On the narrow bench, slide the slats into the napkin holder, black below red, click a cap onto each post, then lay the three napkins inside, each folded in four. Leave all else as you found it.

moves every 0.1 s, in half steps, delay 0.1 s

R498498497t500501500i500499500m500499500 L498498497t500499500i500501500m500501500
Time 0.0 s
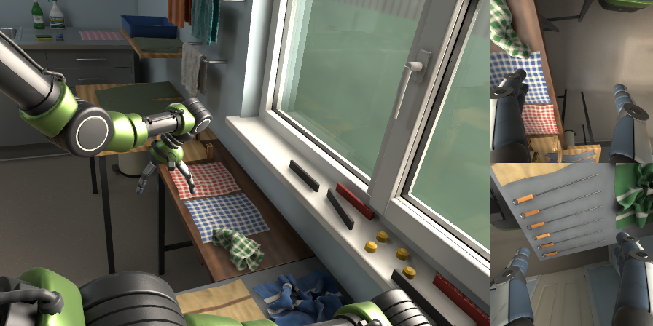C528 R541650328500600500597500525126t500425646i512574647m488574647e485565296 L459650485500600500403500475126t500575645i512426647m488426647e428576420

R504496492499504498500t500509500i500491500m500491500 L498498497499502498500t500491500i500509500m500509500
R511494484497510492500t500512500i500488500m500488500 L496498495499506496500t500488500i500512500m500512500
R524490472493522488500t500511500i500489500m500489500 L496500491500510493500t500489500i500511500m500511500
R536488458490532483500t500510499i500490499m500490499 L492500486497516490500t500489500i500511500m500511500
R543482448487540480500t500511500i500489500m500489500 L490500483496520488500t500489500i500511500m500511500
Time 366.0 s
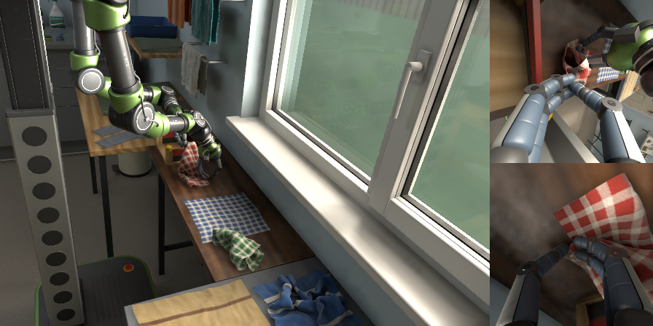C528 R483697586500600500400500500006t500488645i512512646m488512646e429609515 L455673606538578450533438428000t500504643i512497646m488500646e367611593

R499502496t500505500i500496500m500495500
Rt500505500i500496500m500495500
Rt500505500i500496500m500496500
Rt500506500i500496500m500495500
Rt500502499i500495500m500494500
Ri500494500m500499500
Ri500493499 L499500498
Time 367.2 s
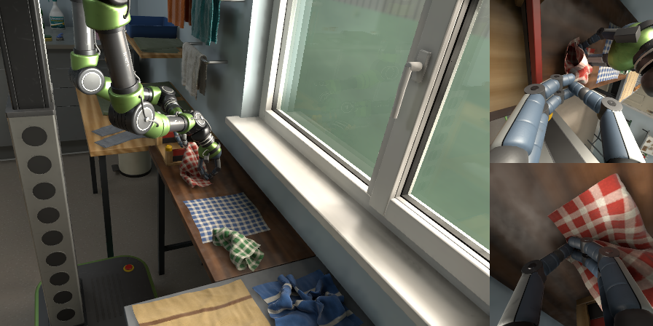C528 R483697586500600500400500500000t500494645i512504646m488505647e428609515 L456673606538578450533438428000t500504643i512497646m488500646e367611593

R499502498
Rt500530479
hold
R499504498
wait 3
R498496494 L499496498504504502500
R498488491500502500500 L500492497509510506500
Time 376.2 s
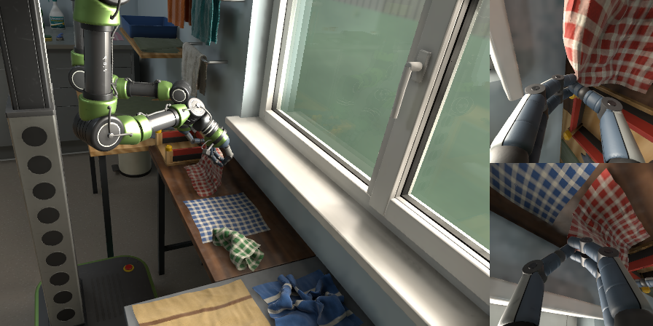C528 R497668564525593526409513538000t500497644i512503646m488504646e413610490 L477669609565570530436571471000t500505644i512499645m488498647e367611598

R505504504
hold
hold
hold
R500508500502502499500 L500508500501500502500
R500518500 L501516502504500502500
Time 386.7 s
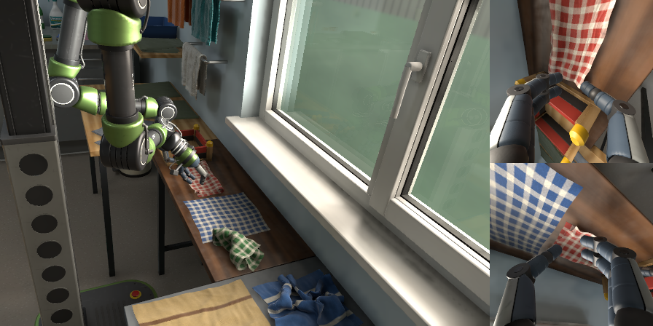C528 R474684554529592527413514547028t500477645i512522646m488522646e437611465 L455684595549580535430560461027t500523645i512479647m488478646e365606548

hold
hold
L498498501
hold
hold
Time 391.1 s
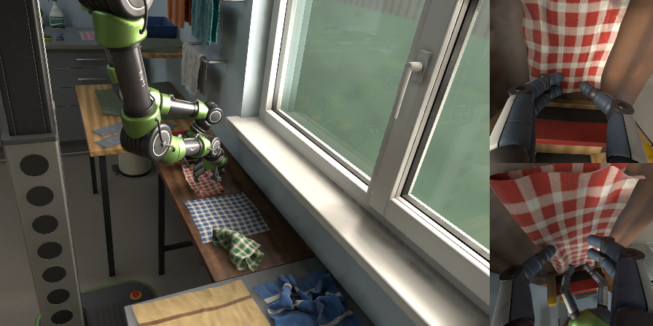C528 R481695578469586541410488458047t500467645i512532647m488531647e447608478 L465696605500600500409500458025t500521646i512480647m488480647e411608571

hold
hold
R499500498
hold
hold
Lt500495500i500506500m500506500
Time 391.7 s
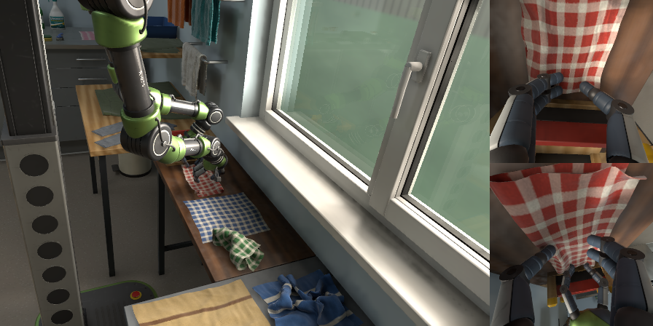C528 R481695579469586541410488458047t500467645i512532647m488531647e447608478 L465696605499600500409500458025t500521646i512480647m488480647e412608571

hold
Lt500495500i500506500m500506500
Lt500495500i500506500m500506500
Lt500495500i500506500m500506500
Lt500495500i500506500m500506500
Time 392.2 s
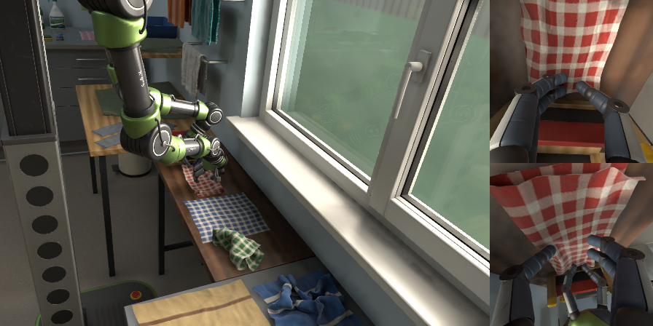C528 R481695578469586541410488458047t500467645i512532647m488531647e447608478 L465696605499600500409500458011t500515646i512487647m488487647e412608571

Lt500495500i500507499m500507499
Lt500495500i500507499m500507499
L499502498t500495500i500506500m500506500
L499504498t500495500i500505500m500505500
L499506498t500495500i500504500m500505500
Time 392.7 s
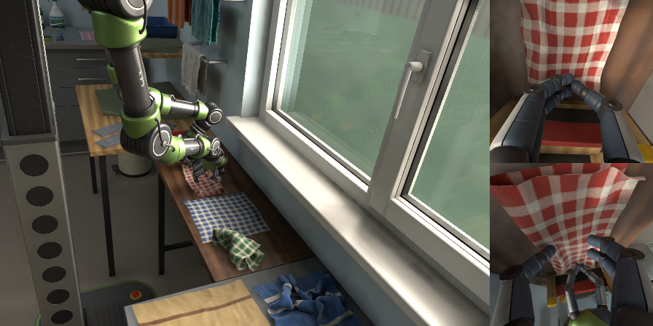C528 R481695578469586541410488458047t500467645i512532647m488531647e447608478 L465696605499600500409500458000t500507646i512496647m488496647e412608571

Lt500495498i500504498m500504498
L499502498t500485492i500512494m500512494
L499502498t500474484i500521488m500521488
Lt500469479i500526485m500525485
Lt500471480
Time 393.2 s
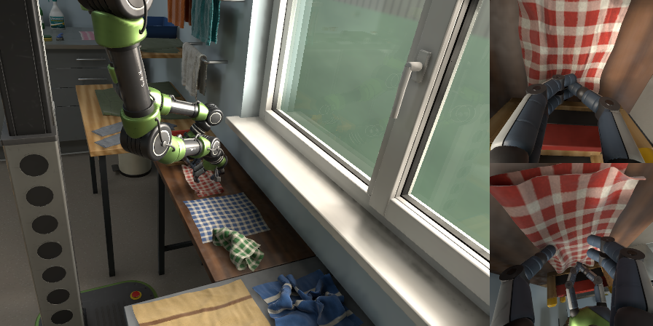C528 R481695578469586541410488458047t500467645i512532647m488531647e447608478 L465697605499600500409499458000t500503644i512499646m488500646e412607572

Lt500474482i500523486
Lt500479485i500518489m500518489
Lt500483487i500514490
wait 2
Lt500512506i500488505m500489505
hold
Lm500490504
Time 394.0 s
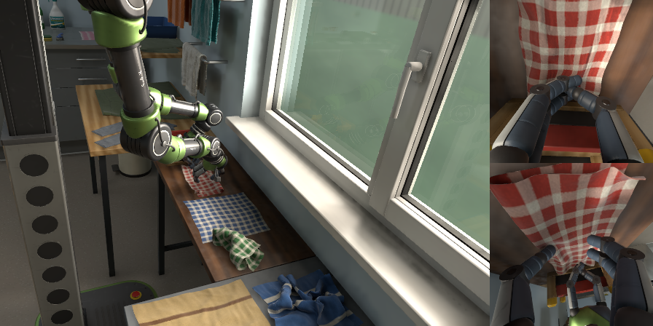C528 R481695578469586541410488458047t500467645i512532647m488531647e447608478 L465697605499600500409500458000t500496641i512505643m488505644e412607572

Lt500480485i500518489m500517489
Lm500518489
hold
Li500515491
Li500514491m500515491
Lt500512506i500488505m500488505
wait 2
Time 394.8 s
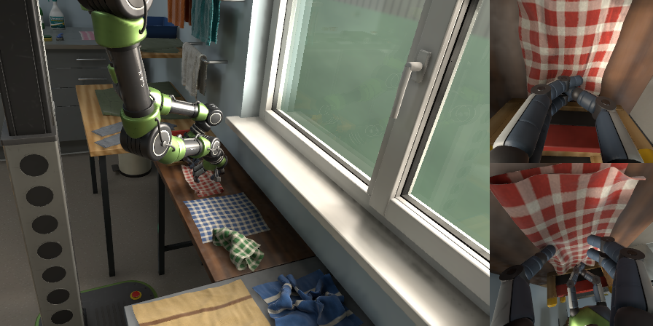C528 R481695578469586541410488458047t500467645i512532647m488531647e447608478 L465697605499600500409500458000t500495640i512507643m488506643e412607572

Lt500491494i500508496m500508496
Lt500482487i500516491m500516491
Lt500481486i500517490m500517490
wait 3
Lt500511506i500488505m500488505
hold
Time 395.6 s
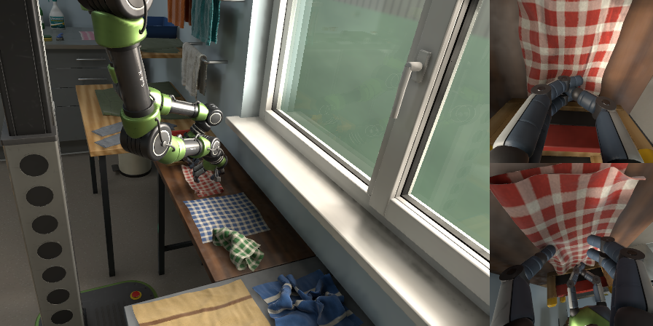C528 R481695578469586541410488458047t500467645i512532647m488531647e447608478 L465697605499600500409500458000t500494640i512508642m488507642e412607572

R498502501 L499496498t500514505i500485505m500486505
R498504501500502500500 L500492500499500498500t500520504i500481504m500481504
R498504501 Lt500523504i500481503m500477504
Lt500525505i500480504
Li500477506
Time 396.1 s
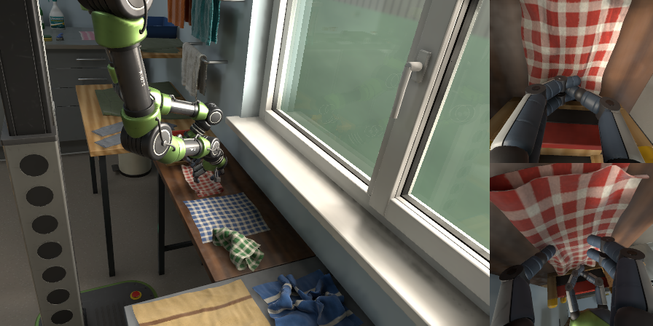C528 R481696579469586541410488459047t500467645i512532647m488531647e447608479 L465696605500600500409500458000t500498638i512504640m488504640e412607572

R499500498 Lt500524507i500475508m500475508
Lt500521506i500477507
Li500490502
Lt500502501m500498500
Li500499500
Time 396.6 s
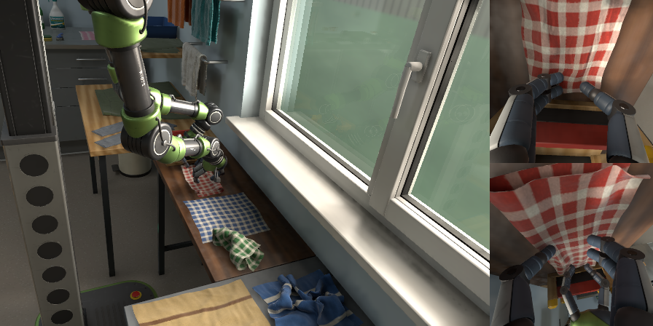C528 R481696579470586541410488459047t500467645i512532647m488531647e447608479 L465696605500600500409500458026t500522645i512479647m488479647e412607572

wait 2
Li500501500
R497500500 Lt500499500
L499502498
R497502500
L499504498
R497502500 L499504498
L500504497
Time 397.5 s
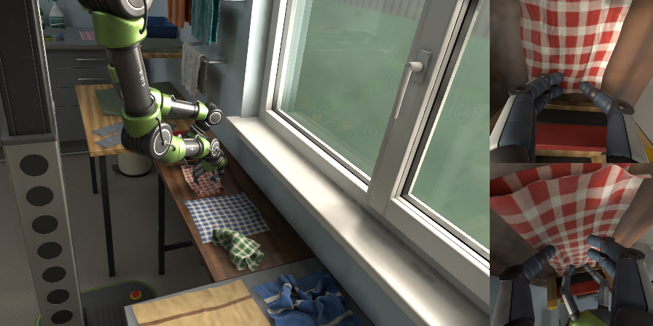C528 R481697579470586541410488459047t500467645i512532647m488531647e447608479 L465697605500600500409500458024t500521645i512480647m488480647e412607572

hold
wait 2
R499502498 L499504498m500500499
R499504498 L499506498i500500499
hold
Rt500500501
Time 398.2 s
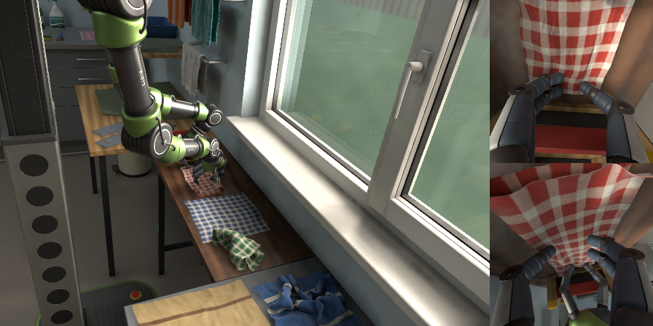C528 R480697579470586541410488459047t500468645i512532647m488531647e447608479 L465698605500600500409500458023t500521645i512481646m488481646e413607572

hold
Lm500499501
hold
Li500499501
Lt500501501
hold
Rt500499500 Lt500497500i500503500m500502501
Lt500495500i500504500m500504500
Rt500498500 Li500505500
Lt500495500i500504500m500504500
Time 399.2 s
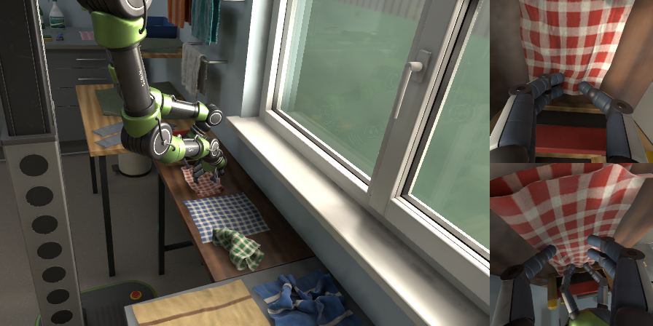C528 R481697579470586542410488459046t500468645i512532647m488531647e447608479 L465698605500600500409500458020t500519645i512482646m488482646e413607572

Lt500495500i500505500m500504500
Li500505500
Rt500498501 L496504498t500495500i500505500m500504500
Lt500501500i500506500m500504500
Lt500501500m500505500
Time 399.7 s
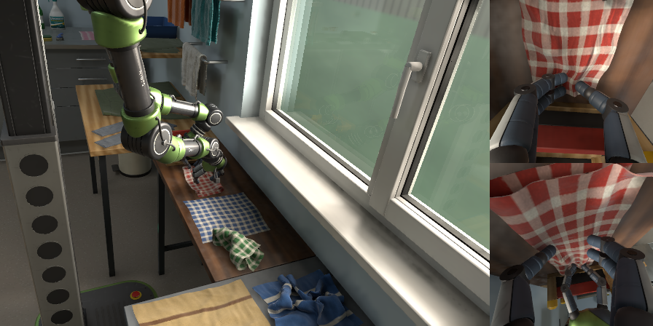C528 R480697579470586542410488459047t500468645i512532647m488531647e447608479 L465698605500600500409500458011t500514646i512486647m488485646e413607572

Li500506500m500505500
Li500506500m500505500
L496504498i500507500m500506500
Li500507499m500506500
Li500508499m500507499
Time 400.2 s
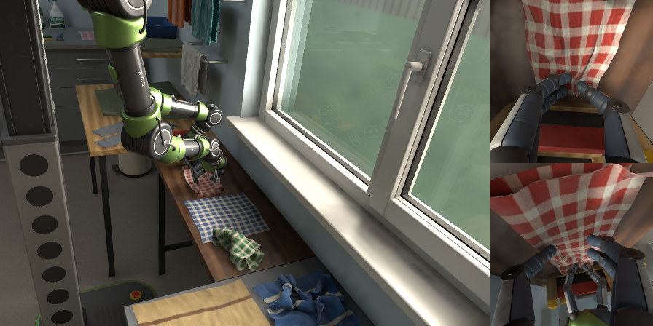C528 R481697579470586542410488459046t500468646i512532647m488531647e447608479 L465697605501600500409500458008t500516646i512493648m488489647e413607572

Lt500498500i500503499m500503499
Rt500497500 Lt500486494i500510495m500511495
Lt500475487i500518489m500520490
Lt500469481i500524485m500525486
Lt500473483
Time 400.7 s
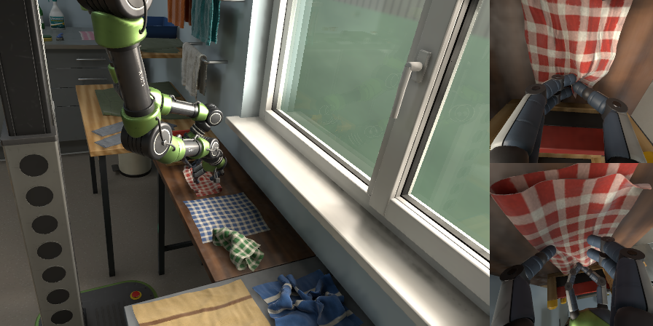C528 R481697579470586542410488459047t500468645i512532647m488531647e447608479 L465698605500600500409500458000t500511644i512499646m488496645e413607572

Lt500474484
Rt500497501 Li500522487m500520489
L497504500
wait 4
L499498498504500495500
L498490497504500489500
L498480494508500481500
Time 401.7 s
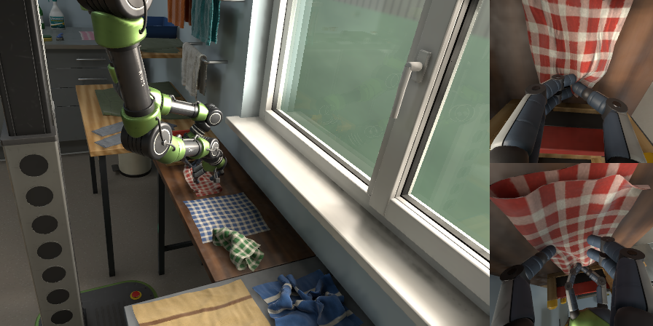C528 R481697579470586542410488459047t500468645i512532647m488531647e447608479 L465698605501600500409501458000t500510643i512499645m488497645e413607572

L497468492512500476500t500475485
L499460488516500471500
L501456484514500469500
L504454479513500470500
L506456475512500473500
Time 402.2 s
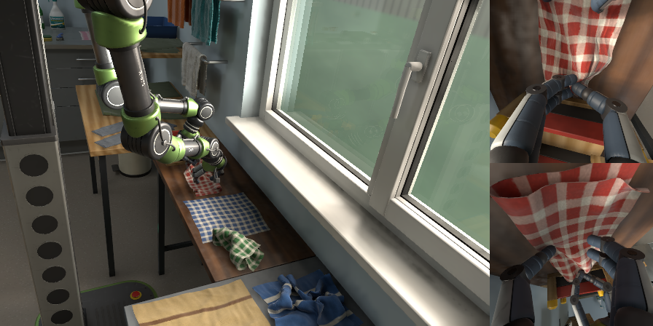C528 R480697579470586542410488459047t500467646i512532647m488531647e447608479 L466691603518598508411520459000t500509643i512500645m488498645e401610565

L509460468510500477500
L512466463508500481500
L514470462506500485500
L514474465505500486500
L513480470504500489500
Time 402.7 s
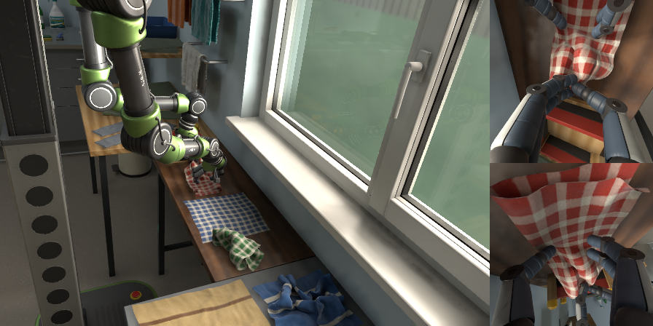C528 R480697579470586542410488459047t500467646i512532647m488531647e447608479 L468684597531594515415535461000t500509643i512500645m488498645e390611559

L509486476504500492500
L505492484
L501496492500500497500
L499498496
hold
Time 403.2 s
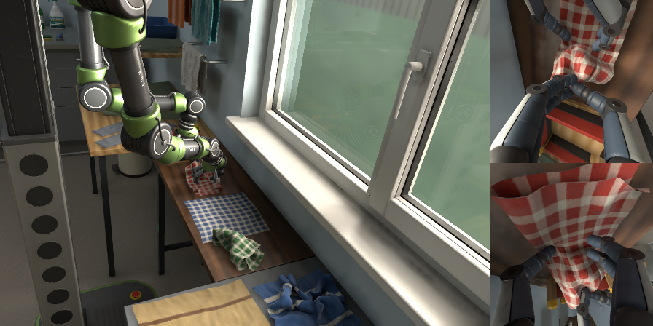C528 R480697579470586542410488459047t500468646i512532647m488531647e447608479 L470682593535592517416539462000t500509643i512500645m488498645e387611557

hold
R499506498 L504494492500500497500
R499508498 L509488486502500496500
R501502494500500503500 L513486480
R502494489501500504500t500496501 L512486479504502495500
R507482470502502503500 L510488477
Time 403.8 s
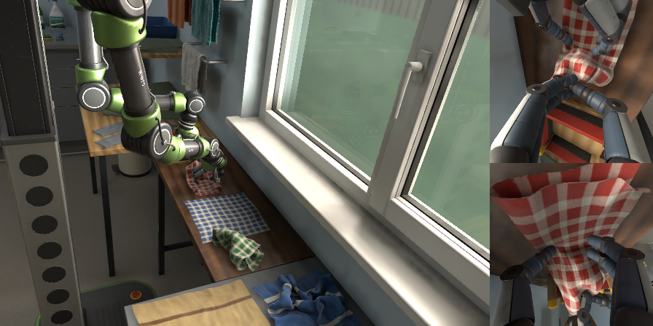C528 R481697579470586542410488459047t500468646i512532647m488531647e447608480 L471680591537591517417541462000t500509643i512500645m488498645e386611557

R516468448504504499500 L509488476506500498500
R525460421505506496500t500500499 L510488473510500500500
R530458397502506493500t500502499 L510490470516500501500
R536458378497508492500t500503499 L512492466520500503500
R537460367493508490500t500502500 L514494465522500503500
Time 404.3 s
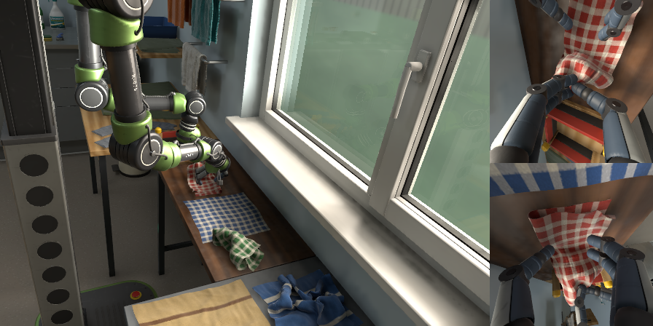C528 R485691567472585544408490461049t500466645i512532647m488531647e443610468 L474678587538590522417543465000t500509643i512500645m488498645e385611557

R539460363489510488500 L514498465525500506500
R537460360486510488500 L515500466527500510500
R535460361483512488500 L514506465530500513500
R534460359480512487500 L514508465531500514500
R533460358478512487500 L514510465534502515500
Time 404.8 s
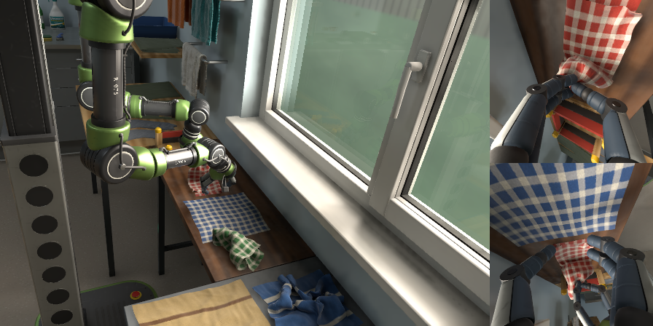C528 R493683540482590539405494468047t500467646i512532647m488531647e431610452 L476678581532587538415544472000t500509642i512500645m488498645e387611559

R533462358476512485500 L514514465534500515500
R531464362475512486500 L513516468535500516500
R529466368476512488500 L512520469533498518500
R523470385477510490500 L513522470532498519500
R518474404480508493500 L511524472529496518500
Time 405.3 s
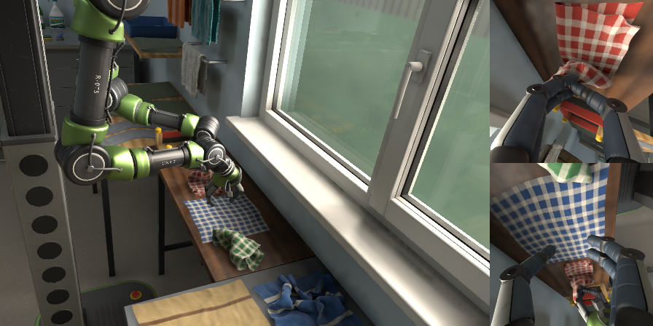C528 R500676512492596526403499477047t500467646i512532647m488531647e419608445 L479681575523578558410539482000t500508642i512500645m488498645e398611558

R513478428484508495500 L511526474527496520500
R506482448486506498500 L509526476526494521500
R503488470 L509528478521492522500
R499494486 L508526481516492518500
R499498496499502498500 L505522486511492514500
